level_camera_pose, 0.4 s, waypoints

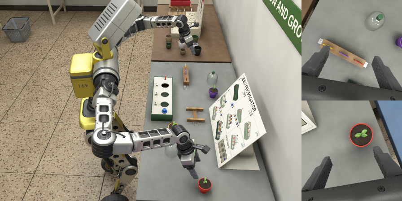R 181 948 647, 39 92 -9, -23 1 -97, 77. L 242 840 1451, 37 93 8, 22 0 -98, 80. Base. Camera 1065, -1 66 75, 100 2 0
R545737412539592491477501403077 L561710613537593508522500402080 B500500500

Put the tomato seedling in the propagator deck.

R548740405538591487468500405080
